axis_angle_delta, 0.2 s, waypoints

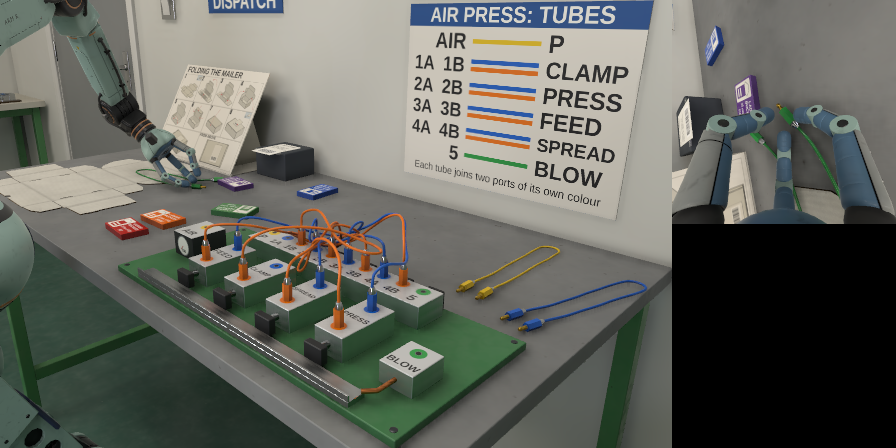R 566 61 16, 23 -70 -68, -23 64 -73, 27, tips 0 -21 147, 19 10 146, -18 11 147. Base. Camera -435 -1025 406, 79 51 -34, 54 -84 0

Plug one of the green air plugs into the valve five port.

position: 0.1 -0.3 -1.1; rotation: 0.08 -0.59 0.80 0.1; gripper: 2.7; thumb: 0.0 0.0 0.0; index: 0.0 0.0 0.0; middle: 0.0 0.0 0.0
base: 0.0 0.0 0.0
